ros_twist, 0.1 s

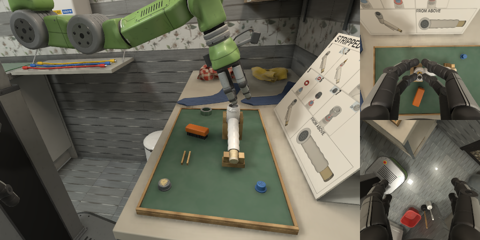R 404 -212 137, 11 6 -99, 76 -65 5, 126, tips 18 -74 147, 18 74 147, -18 74 147, -18 -74 147. L 618 287 150, 38 7 -92, 17 -98 0, 4, tips 18 10 146, 18 -10 147, -18 -12 147, -18 12 147. Base. Camera 686 -239 360, -38 80 -47, 92 39 -7

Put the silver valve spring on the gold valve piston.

right_twist: {linear: {x: 0.000, y: 0.000, z: 0.000}, angular: {x: 0.00, y: 0.00, z: 0.00}}
right_gripper: {position: 0.126}
right_thumb: {thumb_x: 0.000, thumb_y: 0.000, thumb_z: 0.000}
right_index: {index_x: 0.000, index_y: 0.000, index_z: 0.000}
right_middle: {middle_x: 0.000, middle_y: 0.000, middle_z: 0.000}
right_ring: {ring_x: 0.000, ring_y: 0.000, ring_z: 0.000}
left_twist: {linear: {x: -0.002, y: -0.001, z: -0.015}, angular: {x: 0.00, y: 0.00, z: 0.00}}
left_gripper: {position: 0.004}
left_thumb: {thumb_x: 0.000, thumb_y: 0.000, thumb_z: 0.000}
left_index: {index_x: 0.000, index_y: 0.000, index_z: 0.000}
left_middle: {middle_x: 0.000, middle_y: 0.012, middle_z: -0.012}
left_ring: {ring_x: 0.000, ring_y: -0.005, ring_z: -0.010}
cmd_vel: {linear: {x: 0.000, y: 0.000}, angular: {z: 0.00}}
